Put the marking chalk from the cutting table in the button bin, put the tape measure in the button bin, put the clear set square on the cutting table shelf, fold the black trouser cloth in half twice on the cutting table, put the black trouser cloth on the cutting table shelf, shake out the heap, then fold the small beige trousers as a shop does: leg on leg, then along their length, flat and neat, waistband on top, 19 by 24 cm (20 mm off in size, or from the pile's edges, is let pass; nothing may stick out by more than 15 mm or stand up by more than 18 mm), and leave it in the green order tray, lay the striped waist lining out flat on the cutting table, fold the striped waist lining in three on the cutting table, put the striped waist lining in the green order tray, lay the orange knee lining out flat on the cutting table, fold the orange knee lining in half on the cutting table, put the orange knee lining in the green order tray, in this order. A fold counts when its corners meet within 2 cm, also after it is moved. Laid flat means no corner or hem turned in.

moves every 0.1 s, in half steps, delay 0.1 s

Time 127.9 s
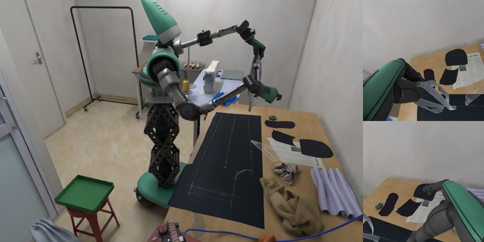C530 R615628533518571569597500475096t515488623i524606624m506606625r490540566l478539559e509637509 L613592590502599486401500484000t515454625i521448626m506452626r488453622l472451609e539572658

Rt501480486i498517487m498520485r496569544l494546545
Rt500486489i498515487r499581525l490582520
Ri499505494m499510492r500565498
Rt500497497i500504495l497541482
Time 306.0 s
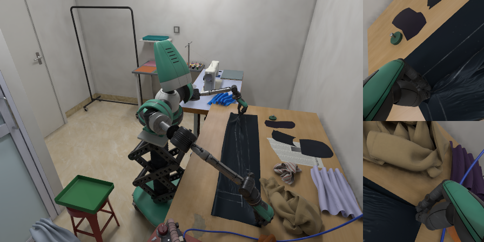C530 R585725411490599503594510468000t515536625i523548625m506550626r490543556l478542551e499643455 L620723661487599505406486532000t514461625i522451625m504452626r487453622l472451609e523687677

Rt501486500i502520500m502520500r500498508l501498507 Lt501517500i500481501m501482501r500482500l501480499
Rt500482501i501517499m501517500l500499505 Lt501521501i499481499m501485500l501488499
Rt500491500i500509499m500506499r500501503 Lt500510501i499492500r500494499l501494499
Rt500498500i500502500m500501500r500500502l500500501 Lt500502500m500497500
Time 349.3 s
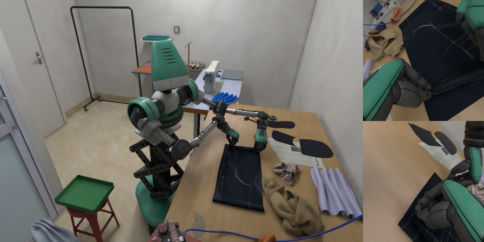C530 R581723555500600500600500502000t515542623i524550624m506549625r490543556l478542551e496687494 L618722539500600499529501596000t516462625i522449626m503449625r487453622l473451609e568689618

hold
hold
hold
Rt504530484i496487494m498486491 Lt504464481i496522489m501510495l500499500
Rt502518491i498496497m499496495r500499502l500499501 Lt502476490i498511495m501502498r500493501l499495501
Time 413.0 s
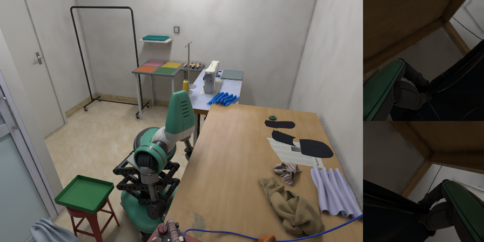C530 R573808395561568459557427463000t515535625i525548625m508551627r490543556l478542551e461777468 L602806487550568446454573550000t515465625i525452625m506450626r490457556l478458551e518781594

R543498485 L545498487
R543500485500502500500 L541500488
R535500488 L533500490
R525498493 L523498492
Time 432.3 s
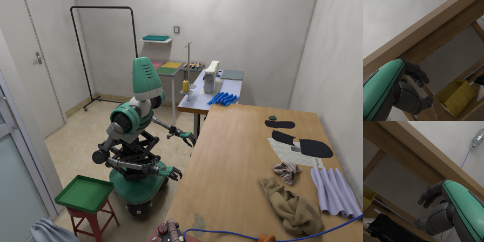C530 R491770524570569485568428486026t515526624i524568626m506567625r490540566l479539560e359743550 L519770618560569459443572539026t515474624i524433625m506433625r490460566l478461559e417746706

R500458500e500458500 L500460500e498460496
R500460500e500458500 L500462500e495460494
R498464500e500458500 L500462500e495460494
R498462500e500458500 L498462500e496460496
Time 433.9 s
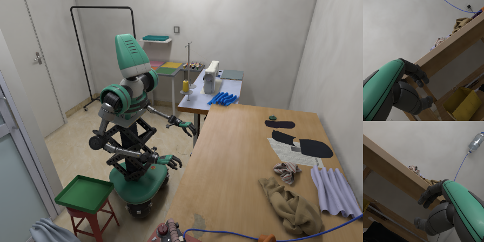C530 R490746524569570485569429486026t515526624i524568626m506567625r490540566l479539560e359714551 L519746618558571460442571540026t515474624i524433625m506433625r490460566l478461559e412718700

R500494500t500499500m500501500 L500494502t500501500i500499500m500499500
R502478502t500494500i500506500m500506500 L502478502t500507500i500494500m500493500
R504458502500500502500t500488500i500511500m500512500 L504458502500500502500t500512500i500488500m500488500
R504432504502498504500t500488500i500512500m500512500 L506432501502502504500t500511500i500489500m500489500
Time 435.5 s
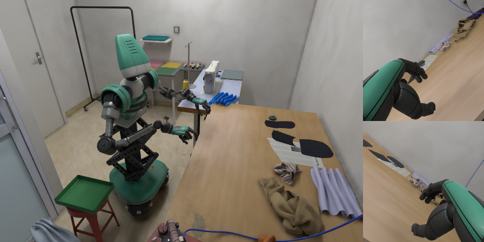C530 R513695527552585493584447488053t515513624i524581626m507581625r490540566l479539560e386698518 L542694614541585468433552553051t515486624i524420625m507420625r490460566l478461559e468701714

R566448531503492524500 L561450484514510519500
R566454537503490526500 L559456484516510520500
R564456537503490526500 L557458484518510520500
R552464533502492522500 L547464487516510516500
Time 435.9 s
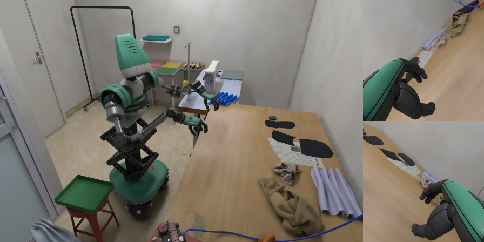C530 R526685534535593497593464493053t515513624i524581626m507581625r490540566l479539560e411691517 L554685611526593476431536563051t515486624i524420625m507420625r490460566l478461559e485691703

R535472524500494516500 L533472490509508511500
R517484512 L515484494505504506500
hold
hold
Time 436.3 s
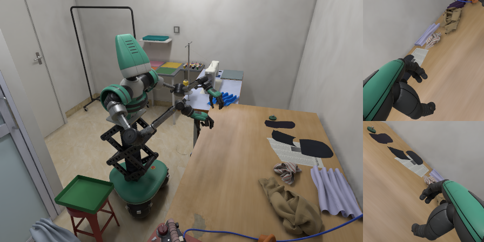C530 R532680538526597499597474497053t515513624i524581626m507581625r490540566l479539560e426684521 L560680609518597482432526568051t515486624i524420625m507420625r490460566l478461559e493683694

R498498500502500500500
hold
R500498500500500500500
hold
B502499499
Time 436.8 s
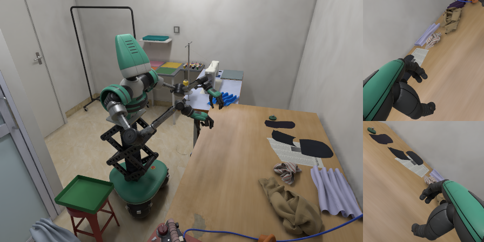C530 R532680538526597499597474497053t515513624i524581626m507581625r490540566l479539560e426684521 L560680609518597482432526568051t515486624i524420625m507420625r490460566l478461559e493683694

B505497499
B509495498
B513492497
B517490495
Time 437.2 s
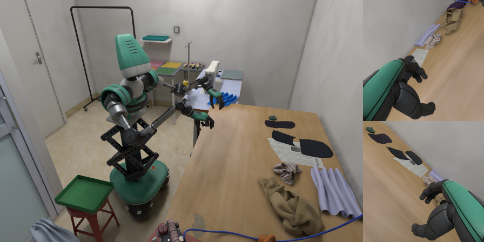C530 R533680536526597499596474496053t515513624i524581626m507581625r490540566l479539560e427684519 L561680607518597481432526568051t515486624i524420625m507420625r490460566l478461559e494683692

R502502498 B521488494
B524487494
B527485493
B529483492
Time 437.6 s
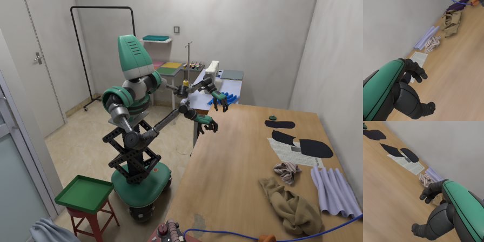C530 R538680526526597498596474495053t515513624i524581626m507581625r490540566l479539560e432684511 L567680597518597481433526569051t515486624i524420625m507420625r490460566l478461559e502683683

B532481492
B534480492
B536479491
B537479490
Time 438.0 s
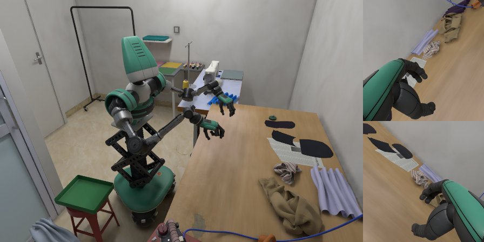C530 R544680513526597498596474493053t515513624i524581626m507581625r490540566l479539560e438684498 L574680583518597481434526571051t515486624i524420625m507420625r490460566l478461559e512683668

B539478489
B539477489
B540477490
B540477490
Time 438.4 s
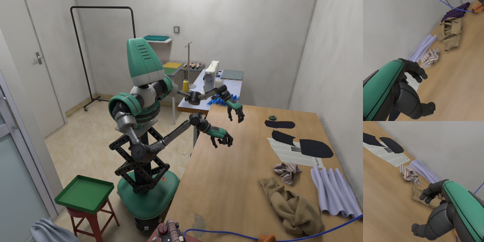C530 R553680491526597497596474489053t515513624i524581626m507581625r490540566l479539560e446684482 L586680560517597480437526573051t515486624i524420625m507420625r490460566l478461559e525683649

B539477490
B538477490
B537478490
B536479490
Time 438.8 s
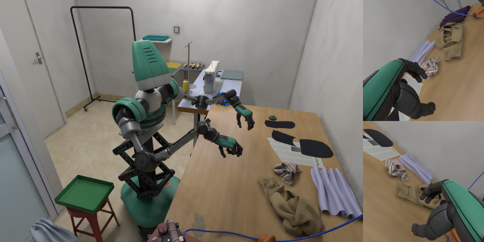C530 R560680471526597496596474487053t515513624i524581626m507581625r490540566l479539560e453684465 L595680539516597480439526575051t515486624i524420625m507420625r490460566l478461559e537683630

B534481491
B532482492
B529483492
B526485493
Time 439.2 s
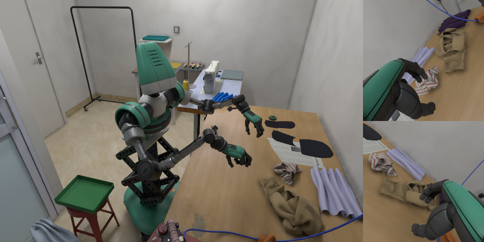C530 R566680453526597496595474484053t515513624i524581626m507581625r490540566l479539560e459684450 L603680520516597480441526577051t515486624i524420625m507420625r490460566l478461559e548683613

B523487494
B520488495
B517490495
B513493496
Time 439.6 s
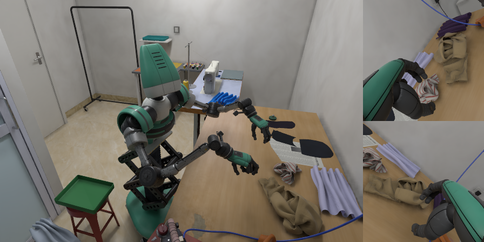C530 R570680440525597495595474482053t515513624i524581626m507581625r490540566l479539560e463684439 L608680507515597479443526578051t515486624i524420625m507420625r490460566l478461559e554683601

B509495498
B505497499
hold
hold
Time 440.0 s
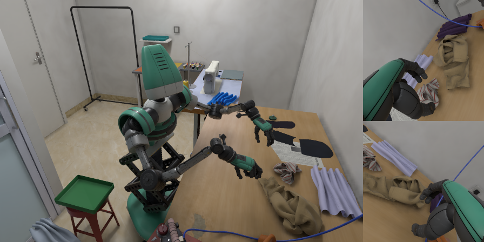C530 R572680435525597495595474481053t515513624i524581626m507581625r490540566l479539560e464684435 L610680501515597479443526578051t515486624i524420625m507420625r490460566l478461559e557683596

hold
hold
hold
B500500503
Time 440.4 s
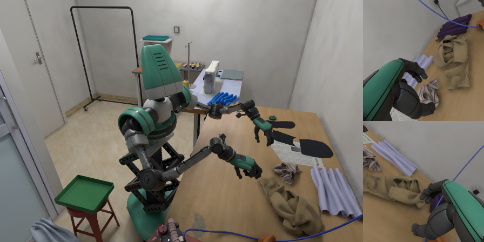C530 R572680435525597495595474481053t515513624i524581626m507581625r490540566l479539560e464684435 L610680501515597479443526578051t515486624i524420625m507420625r490460566l478461559e557683596

B502502515
B503505533
B505508549
B505509555
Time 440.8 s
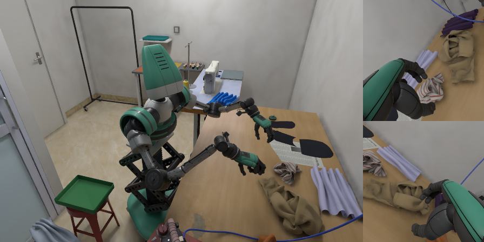C530 R580680443526597497596474487053t515513624i524581626m507581625r490540566l479539560e470684436 L614680512517597480438526574051t515486624i524420625m507420625r490460566l478461559e556683601

B505508551
B503506538
B502503519
hold
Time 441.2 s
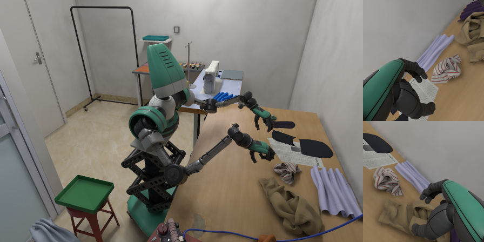C530 R596680464526597500597474500053t515513624i524581626m507581625r490540566l479539560e490684442 L621680537519597482429526565051t515486624i524420625m506420625r490460566l478461559e551683618

hold
hold
hold
hold
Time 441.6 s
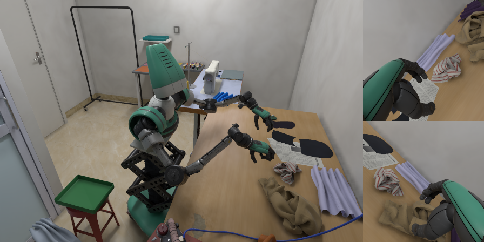C530 R596680464526597500597474500053t515513624i524581626m507581625r490540566l479539560e491684442 L621680536519597482429526565051t515486624i524420625m506420625r490460566l478461559e550683618

hold
hold
hold
R500510500e502514504 L500510500e502514496
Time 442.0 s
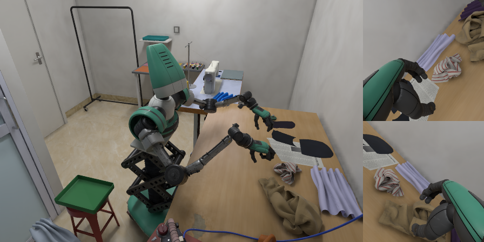C530 R596680464526597500597474500053t515513624i524581626m507581625r490540566l479539560e491684443 L621680536519597482429526565051t515486624i524420625m506420625r490460566l478461559e550683618

R502530500e509538507 L502530500500500502500e503538492
R502550500500500502500e511560507 L502550500e507558491
R504556498e513568505 L504554500e507566493
R502552500e512566503 L502550500e507566493
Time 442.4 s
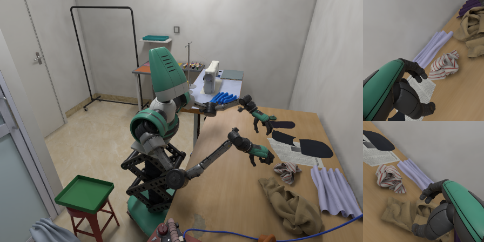C530 R596686464525597500597475500053t515513624i524581626m507581625r490540566l479539560e492692444 L621686536518597483429525566051t515486624i524420625m506420625r490460566l478461559e551690617

R498540500e512562501 L498540500e509560493
R496522500e518554500 L496524500e515552492
R496504500500500498500e518536500 L496504500500500498500e515534492
R496494502e510514501 L498494500e508514495
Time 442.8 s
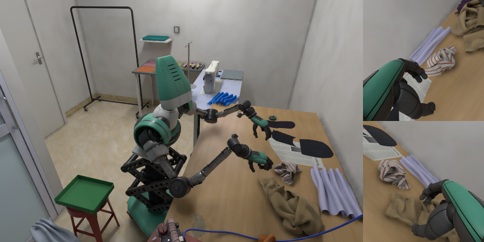C530 R596696464525597500597475500053t515513624i524581626m507581625r490540566l479539560e495705444 L621696536518597482429525565051t515486624i524420625m506420625r490460566l478461559e553704616

hold
hold
hold
R507508487500502500500t500503500i500498500m500498500 L491504489500502500500t500497500i500502500m500502500
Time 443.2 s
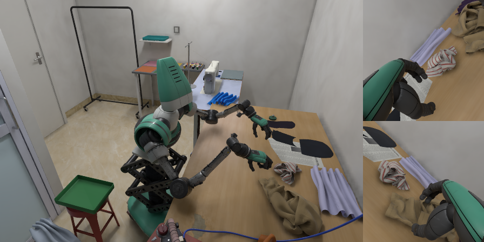C530 R596695464526596500596474501053t515513624i524581626m507581625r490540566l479539560e496707444 L620695536519597482429526565051t515486624i524420625m506420625r490460566l478461559e554705615

R511510475500502496500t501505500 L479506474500506500500t500498500i500501500m500501500
R514510458499504494500t501512499i500495499m500495499r500500498l500501498 L466506459500510500500t500490499i499504500m500504499r500500499l501500499
R517512448499504492500t500502500i500499500m500499500r500499500l500501500 L454506449500512500500t500498500i500502500m500502500r500500501l501500500
R520514444499504492500t500498500m500499500r500500501l500500501 L450506443500514500500t500494500i500503500m500503500r501500500
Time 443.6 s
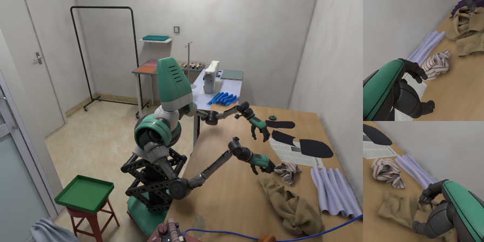C530 R598697458529596499596471499042t515520624i524577625m507577625r490540565l479539559e495707443 L615696530518597481432526569043t515481624i524423625m506422625r490460565l479461559e554706613

R520516444501506492500i500501500r500500501l500499501 L450508441500514500500t501485497i499509499m500509498r500500498l500500498
R520514444501506492500 L452508441500514500500t500499500i500501500m500501500r500501500l500500501
R520514446499506492500 L452506445500512500500t500505500r500500501l500500501
R515510454499504494500 L459504456500510500500t499510502
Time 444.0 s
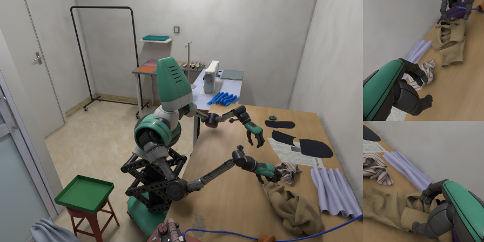C530 R602699447534594499594466496046t515516624i524578625m507577625r490540566l479539560e492708442 L606697519517597480439526575028t516472623i523429625m506428624r490460565l479461558e554708608

R511508469499502494500 L470504467500508500500m500499501
R506504483500502496500 L486502483
L495500494
hold
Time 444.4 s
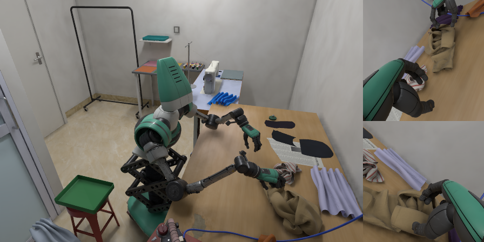C530 R605701439537593498593463494047t515516624i524578625m507577625r490540566l479539560e492708442 L600698512516597480443526578042t515482625i524425625m507425626r490460566l479461560e554709604

hold
hold
R506504501500498502500t500501500i500498500m500499500
R512512503500496504500t500505500m500498500
R521518504501496506500t500501500m500499500
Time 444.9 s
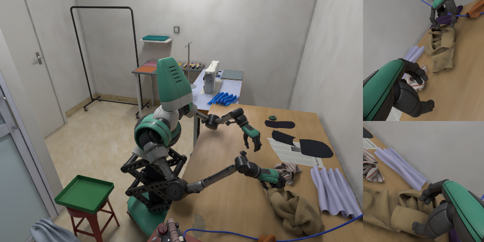C530 R606702440536593498593464494046t515517624i524577625m507577625r490540566l479539560e492708442 L599698512516597479443526578042t515482625i524425625m506425626r490460566l479461560e554709604

R527522505499494508500
R531526505499494510500
R531526505499494510500
R529528505501492510500
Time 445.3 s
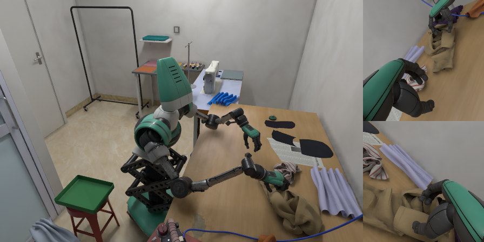C530 R611707440530595499595470498044t515518624i524576625m506576625r490540566l479539560e497705444 L600698512516597479443526578042t515482625i524425625m506425626r490460566l479461560e554709604

R526528503501494508500
R516532502
R508536503
R502540500
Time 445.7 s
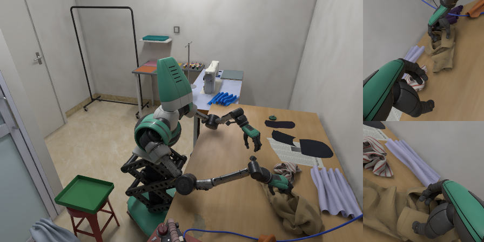C530 R616714441525597501597475501044t515517624i524576625m506576625r490540566l479539560e502703447 L600698512516597479443526578042t515482625i524425625m506425626r490460566l479461560e554709604

R502536500
R502530500
R502520502
R500512500
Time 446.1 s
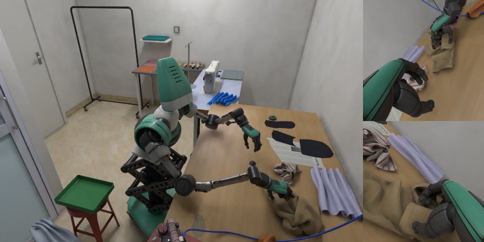C530 R617721441526597501597474501044t515517624i524576625m506576625r490540566l479539560e501706448 L600698512516597479443526578042t515482625i524425625m506425626r490460566l479461560e554709604

hold
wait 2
R498500500t500501500i500499500m500499500
R498502502t500505500i500496500m500495500
R498504502
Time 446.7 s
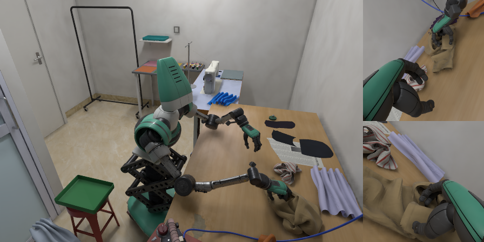C530 R617722441526597500597474501043t515518624i524576625m506576625r490540566l479539560e501706448 L600698512516597479443526578042t515482625i524425625m506425626r490460566l479461560e554709604

R498504500t500504500i500496500m500496500
R498502500t500504500i500496500m500496500
R498502500t500504500i500496500m500496500
Rt500504500i500496500m500496500
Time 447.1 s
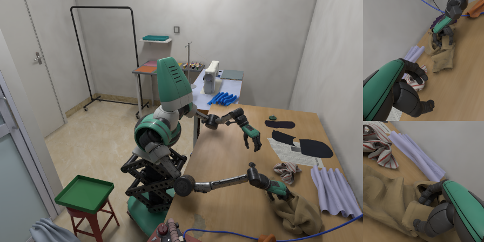C530 R616723441526597500597474501033t515522624i524571625m506571625r490540566l479539560e500707448 L600698512516597479443526578042t515482625i524425625m506425626r490460566l479461560e554709604

Rt500504500i500496500m500496500
Rt500504500i500496500m500496500
Rt500504500i500496500m500496500
Rt500505500i500496500m500495500
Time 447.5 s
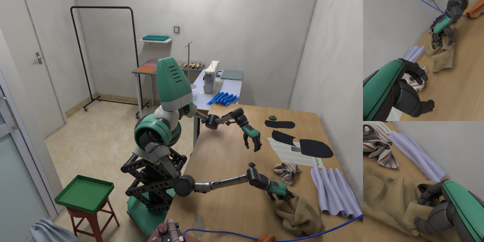C530 R616723441526597500597474501024t515527624i524566625m506565625r490540566l479539560e500707448 L600698512516597479443526578042t515482625i524425625m506425626r490460566l479461560e554709604

Ri500496500m500495500
Rt500504500i500496500m500495500
Rt500505500i500496500m500495500
Rt500505500i500496500m500495500
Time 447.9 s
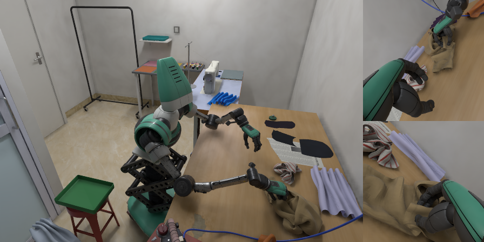C530 R616723441526597500597474501014t515532624i524561625m506560625r490540566l479539560e500707448 L600698512516597479443526578042t515482625i524425625m506425626r490460566l479461560e554709604

Rt500505500i500495500m500495500
Rt500505500i500495500m500495500
Rt500505500i500495500m500495500
Rt500505500i500495500m500495500
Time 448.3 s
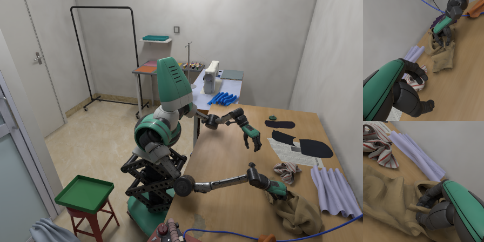C530 R616723441526597500597474501004t515537625i524556625m506555625r490540566l479539560e500707448 L600698512516597479443526578042t515482625i524425625m506425626r490460566l479461560e554709604

Rt500507500i500495500m500494500
Rt500509499i500494499m500494499
Rt500506498i499496499m499496498
Rt501519494i497490497m498490495r500500499l500501499
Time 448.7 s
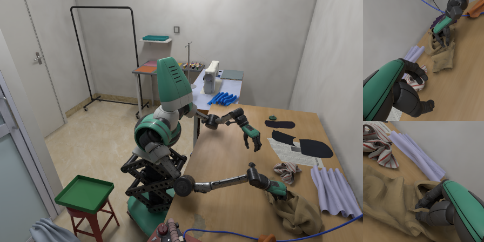C530 R616723441526597500597474501000t515537626i525553626m507551627r490540566l479539560e500707448 L600698512516597479443526578042t515482625i524425625m506425626r490460566l479461560e554709604

Rt503531487i495485494m498485491r500500497l501500497
Rt505538482i494482492m498482489
R500498500r500500497l501501497
R498488498r500500497l501500497
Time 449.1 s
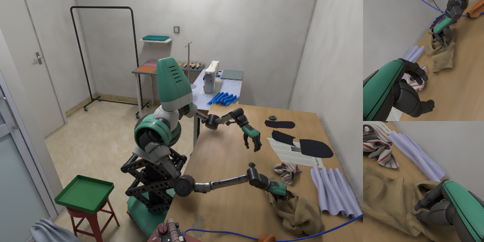C530 R616723441526597500597474501000t513539626i525551626m505551627r490540564l479539557e500707448 L600698512516597479443526578042t515482625i524425625m506425626r490460566l479461560e554709604

R495476494m498481489r500500497
R493462491i493485493r500500497l500500498
R489456489r500500497l500500498
R485454488t505537483i493484493l500500498
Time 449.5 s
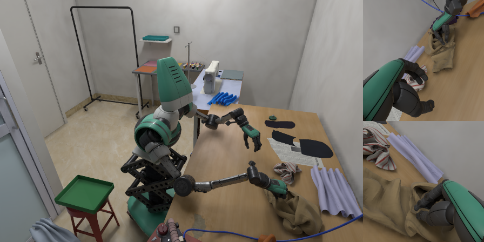C530 R615719440526597500597474501000t514539626i526550626m507551627r490540560l479539554e500706447 L600698512516597479443526578042t515482625i524425625m506425626r490460566l479461560e554709604

R480456484500500498500r500501498l500501498
R476460480500500496500i495482492
R473464477500502496500i493484493r499501499
R471462477500502496500r499501499l500501499
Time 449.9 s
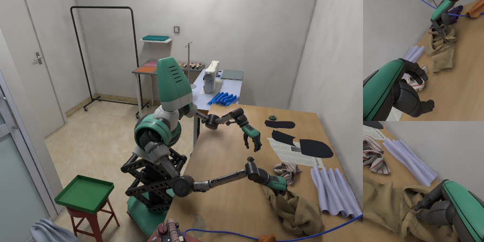C530 R612711437527596500596473501000t514539626i526550626m507552627r491540558l479540552e499704444 L600698512516597479443526578042t515482625i524425625m506425626r490460566l479461560e554709604

R472462479500502496500i494483492
R472462479502502496500i493485493r500501499l500501499
R472464479502502496500m497480488r500501499
R471464477500502496500i494483492
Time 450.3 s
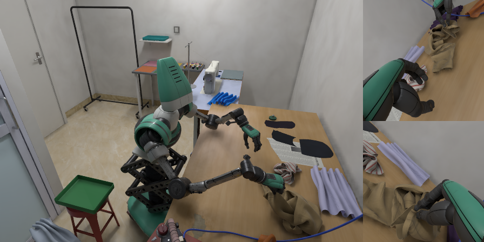C530 R606702432530595500595470500000t514540626i525550626m507552627r490541557l478541551e495703440 L600698512516597479443526578042t515482625i524425625m506425626r490460566l479461560e554709604

R474466479500500496500r500502499
R478470482500500496500
R485478490
R493488495
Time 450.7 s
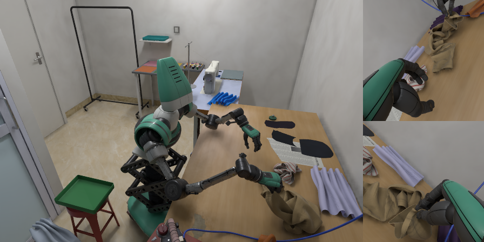C530 R600695428533594500594467499000t514540626i523551626m507552627r490543556l478542551e491702437 L600698512516597479443526578042t515482625i524425625m506425626r490460566l479461560e554709604

hold
R500500500
hold
hold
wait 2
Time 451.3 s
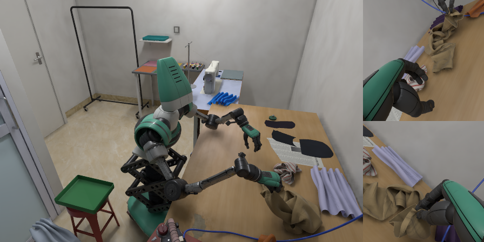C530 R599694427533594499594467499000t514540626i523551626m507552627r490543556l478542551e491702437 L600698512516597479443526578042t515482625i524425625m506425626r490460566l479461560e554709604

Le510484517
Le518460538
Le523446548
Le521440546
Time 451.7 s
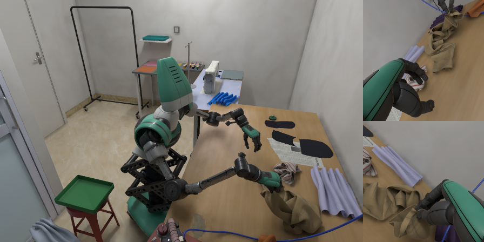C530 R600694427533594499594467499000t514540626i523551626m507552627r490543556l478542551e491702437 L600698512516597480443526578042t515482625i524425625m506425626r490460566l479461560e556705607

L498500500e516440541
Le514438537
Le511446529
hold
